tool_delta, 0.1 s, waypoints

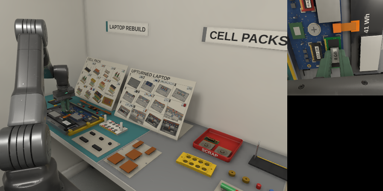R -437 517 1099, 0 100 0, -64 0 -77, 14. Base. Camera 553, 1 35 93, 100 -3 0

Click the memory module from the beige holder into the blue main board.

R499498506500500500487 B500500500
